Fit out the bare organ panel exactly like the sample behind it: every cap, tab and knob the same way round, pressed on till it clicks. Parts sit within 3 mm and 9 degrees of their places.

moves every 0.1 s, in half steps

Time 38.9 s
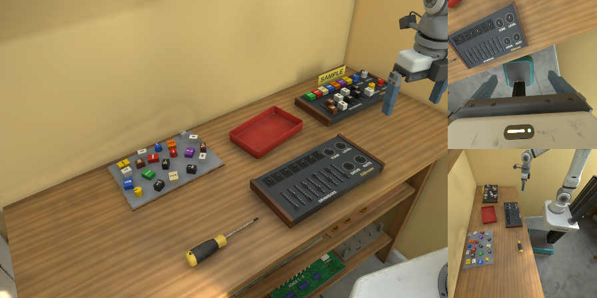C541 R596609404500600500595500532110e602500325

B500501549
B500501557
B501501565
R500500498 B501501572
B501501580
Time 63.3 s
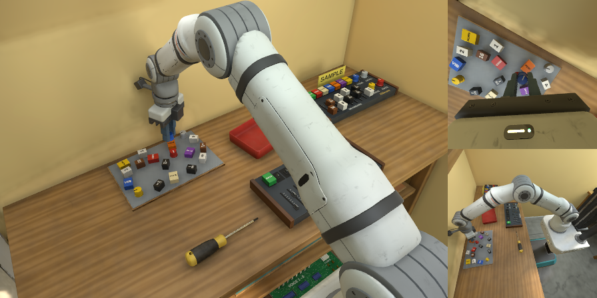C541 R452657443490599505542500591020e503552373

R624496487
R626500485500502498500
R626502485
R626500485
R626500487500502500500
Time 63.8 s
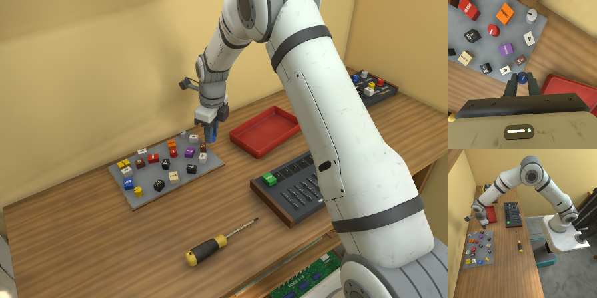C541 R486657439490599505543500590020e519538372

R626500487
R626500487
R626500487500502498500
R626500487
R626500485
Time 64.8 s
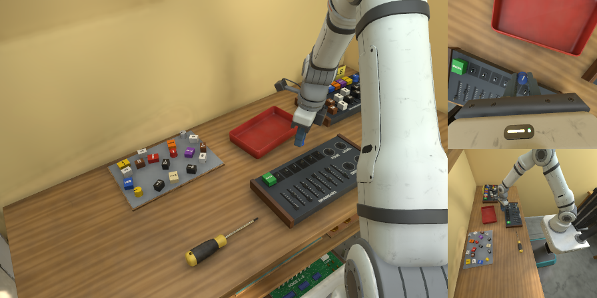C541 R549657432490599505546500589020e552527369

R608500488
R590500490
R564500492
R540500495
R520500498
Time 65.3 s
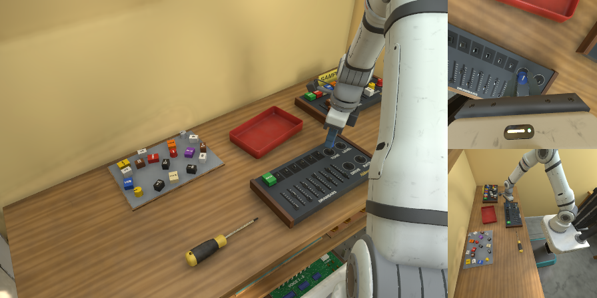C541 R566657430491599505546500589020e562527367

hold
hold
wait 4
R500506500500502500500
R498512500
R498516498
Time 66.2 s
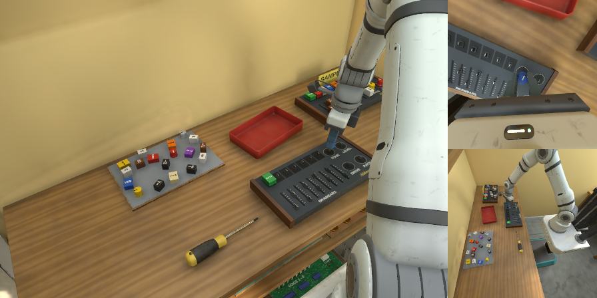C541 R567658430491599505547500588020e563527368

R500516500
R500516500
R500514500
R500512500
R500508500
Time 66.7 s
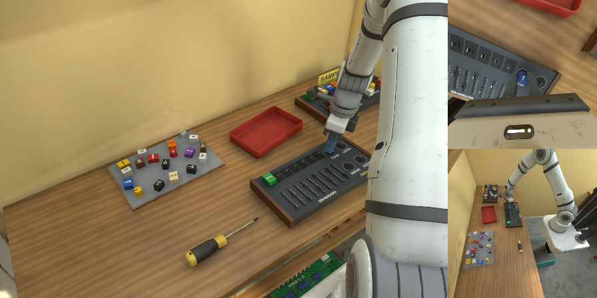C541 R567661430491599505547500588020e563529370

R500506500
hold
hold
hold
R500506500
R500512500
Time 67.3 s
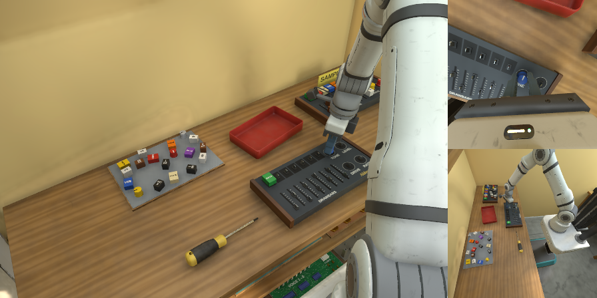C541 R567663430491599505547500588020e563530371

R500518500
R500524500
R500528500
hold
R500516500
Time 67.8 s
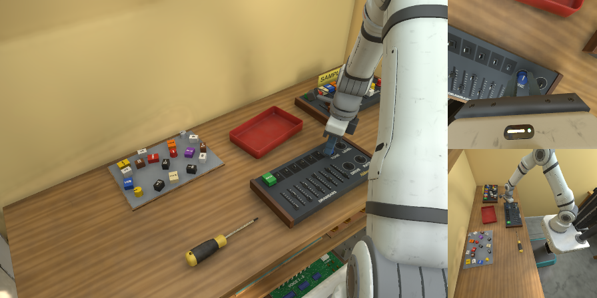C541 R567663430491599505547500588020e563530371

R500506500
R500504500
hold
hold
R500504500500500500510
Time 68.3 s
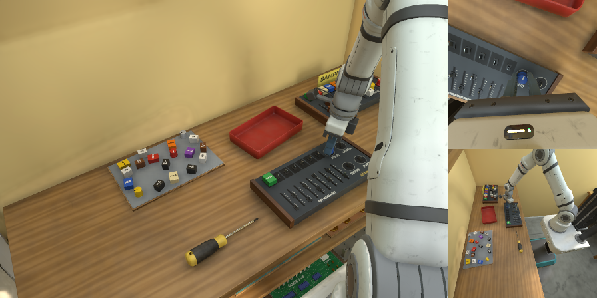C541 R567663430491599505547500588020e563530371

hold
hold
hold
hold
hold
R500488500
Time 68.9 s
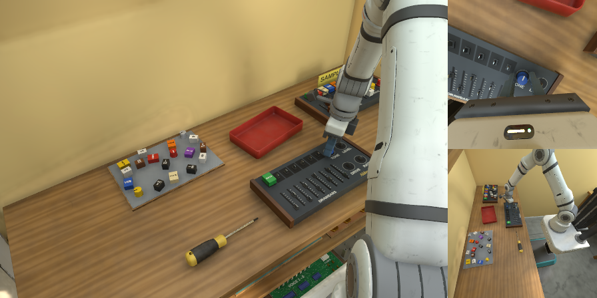C541 R567664430491599505547500588030e563530371

R500476500
R500466498
R493468497500498500510
R472478496500494500500
R445490492498490498500
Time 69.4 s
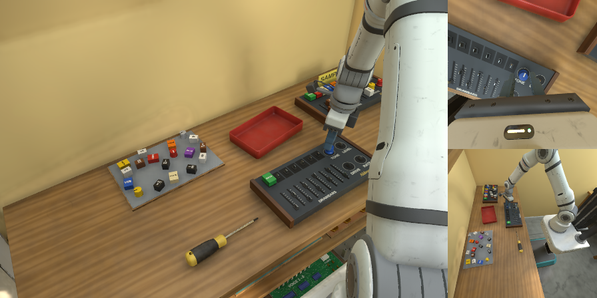C541 R565657430491599505545500589035e562526367

R413498486497484497500
R389500481499478496500
R376500478500476498500
R372500477500476498500
R372500479498476498500
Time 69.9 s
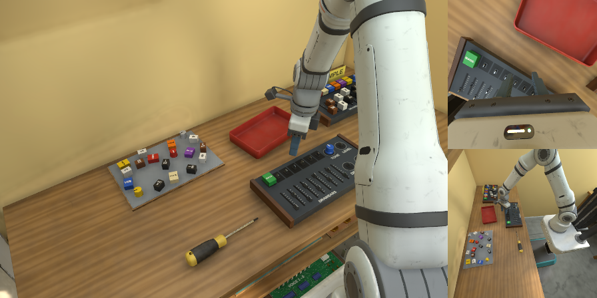C541 R541657426493600503531500595040e547524366

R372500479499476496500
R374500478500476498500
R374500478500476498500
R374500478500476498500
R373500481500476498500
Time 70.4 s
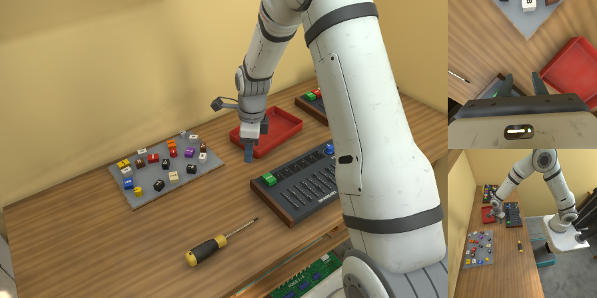C541 R506657420496600501509500600040e529526364

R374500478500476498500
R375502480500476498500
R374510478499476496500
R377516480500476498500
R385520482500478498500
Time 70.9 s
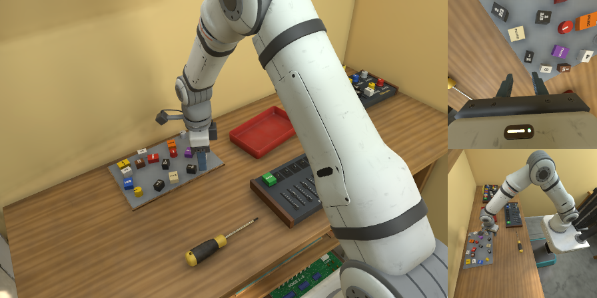C541 R475659415499600500488500599040e511532361

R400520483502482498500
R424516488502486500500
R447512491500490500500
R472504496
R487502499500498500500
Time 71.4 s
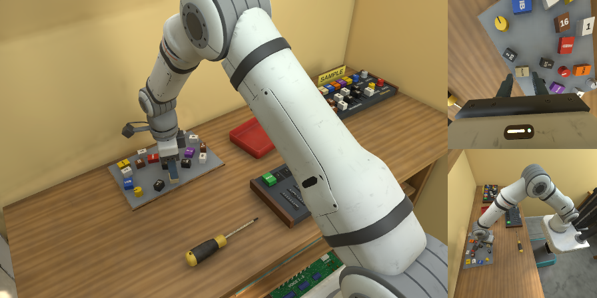C541 R457663413500600500476500597040e501538361

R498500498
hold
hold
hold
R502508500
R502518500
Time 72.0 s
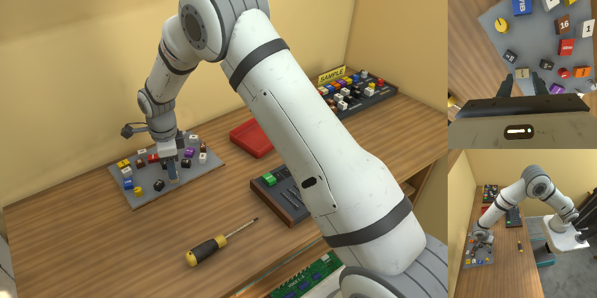C541 R457664412500600500476500597040e500539361

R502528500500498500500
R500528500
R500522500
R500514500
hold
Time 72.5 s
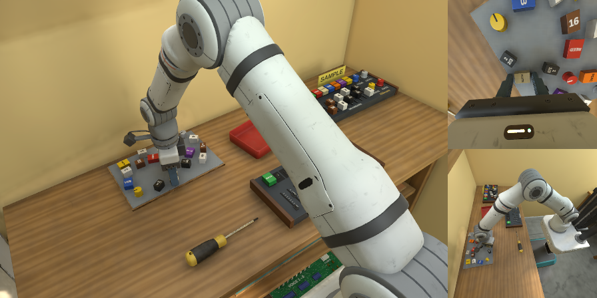C541 R457669412500600500475500597040e499542363

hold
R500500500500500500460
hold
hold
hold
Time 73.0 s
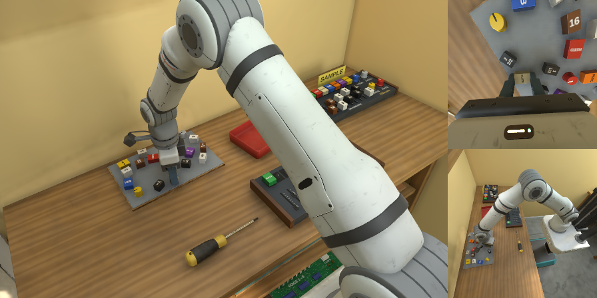C541 R457669413500600500475500597031e499542363

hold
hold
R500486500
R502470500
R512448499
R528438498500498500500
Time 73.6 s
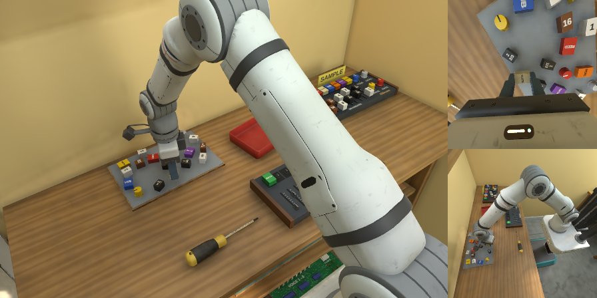C541 R459662413500600500475500597031e500539361

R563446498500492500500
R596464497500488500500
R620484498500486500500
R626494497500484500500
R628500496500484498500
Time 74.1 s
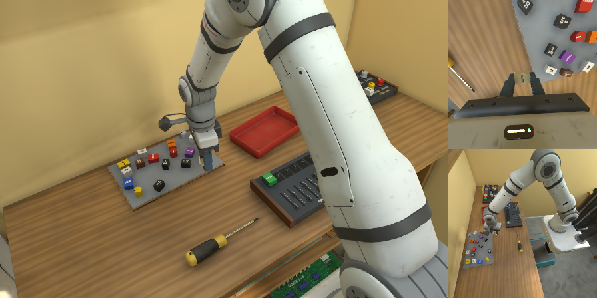C541 R484656412499600500464500593031e515527359

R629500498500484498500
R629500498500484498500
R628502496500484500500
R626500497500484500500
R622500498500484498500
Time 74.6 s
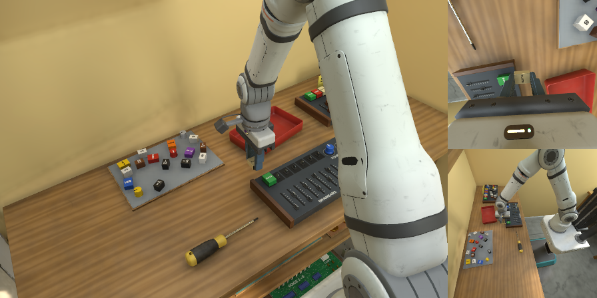C541 R516656411499600500452500588031e531521359

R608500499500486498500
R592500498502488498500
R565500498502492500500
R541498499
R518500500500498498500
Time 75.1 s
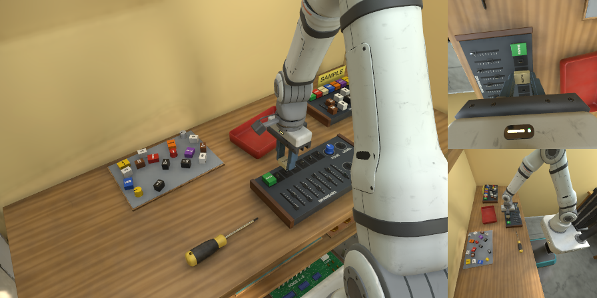C541 R534656411500600500445499584031e542519359

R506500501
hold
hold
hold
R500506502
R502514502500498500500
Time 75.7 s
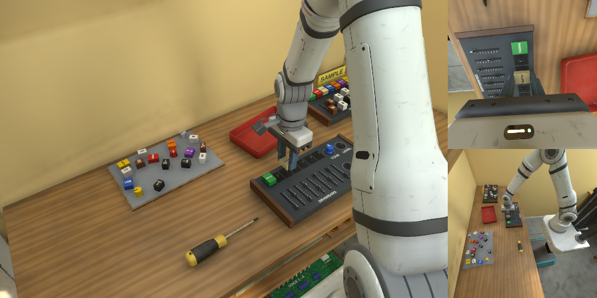C541 R534657411500600500445500583031e542519359

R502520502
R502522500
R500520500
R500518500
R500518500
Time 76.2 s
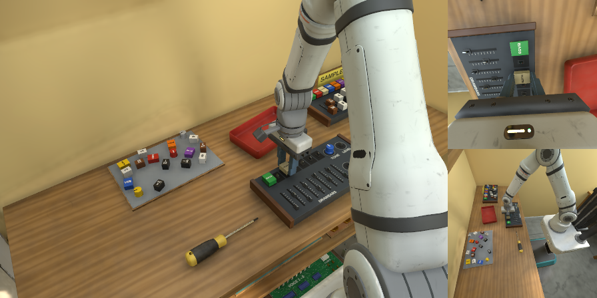C541 R534661411500600500444500583031e542522363

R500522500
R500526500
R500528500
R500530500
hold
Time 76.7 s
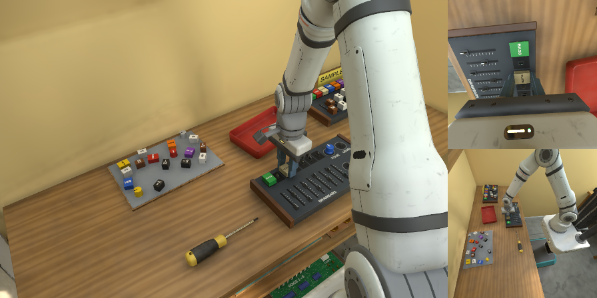C541 R534663411500600500444500583031e541524365

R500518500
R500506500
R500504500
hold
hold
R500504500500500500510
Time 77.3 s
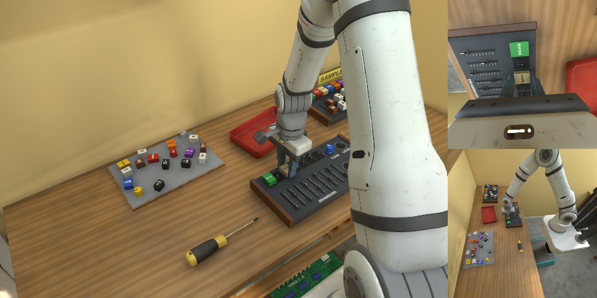C541 R534663411500600500444500583031e542523364

R500504500500500500508
hold
hold
hold
hold
hold
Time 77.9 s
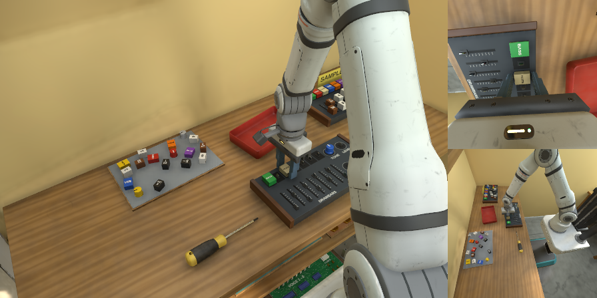C541 R534664411500600500444500583039e542524364

hold
R500488500
R500476500
R496466501500502500500
R488468503500504500500
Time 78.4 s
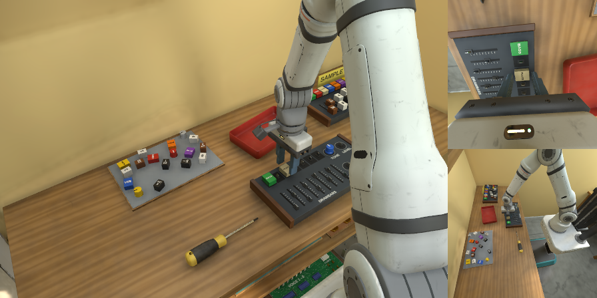C541 R534659411500600500445500583039e542521362

R460478515500514500500
R432490527500524500500
R404498538500532500500
R391500543500536502500
R385500546500538502500
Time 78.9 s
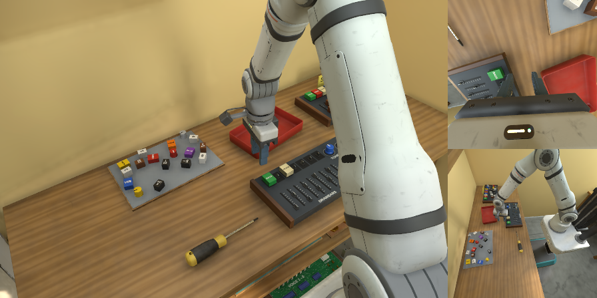C541 R514657419500600500466500594039e533524363

R385500546500540502500
R385500546500540500500
R385502546500540500500
R385510546500540502500
R387516545500538502500
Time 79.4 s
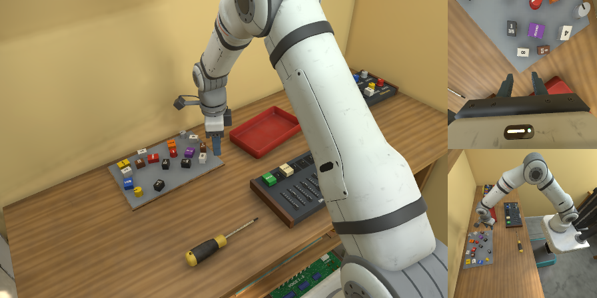C541 R488658430501600500497500600039e518534368

R394520542500536502500
R408520537500532502500
R430516526500524502500
R453510519500516500500
R474504510500508500500
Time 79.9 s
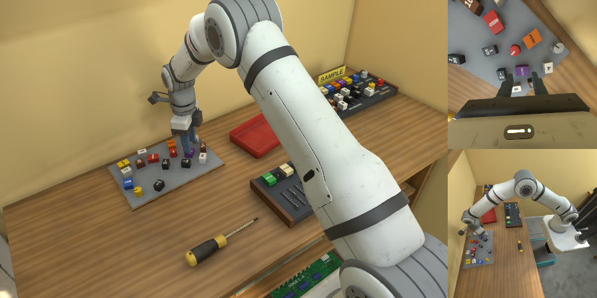C541 R466662438501600500522500598039e507548373

R489502505
R498500502500502502500
R502500500
hold
hold
hold
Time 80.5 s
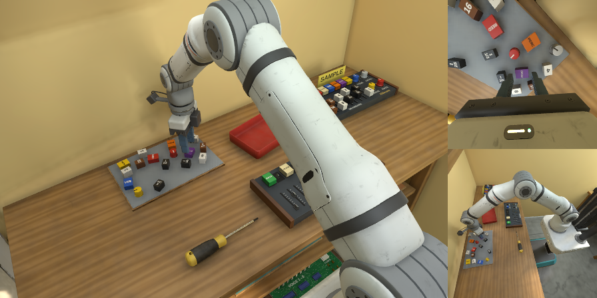C541 R466663438500600500523500597039e506549373

R502510500
R503520497
R503528497
R502526498
R500520500
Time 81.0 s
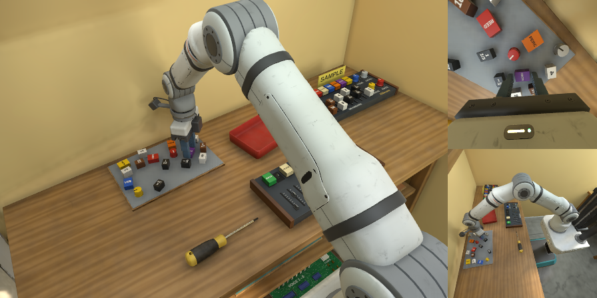C541 R466668438500600500523500597039e505551374

R498514500
hold
hold
R502500500
R502500500500500500461
hold
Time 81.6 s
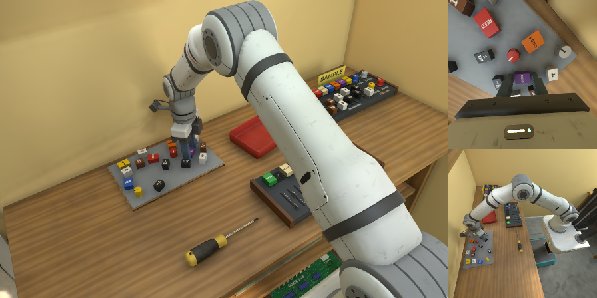C541 R466669438500600500523500597036e505553375

R500500500
hold
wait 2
R500486500
R502472500500502500500
R512448497500510500500
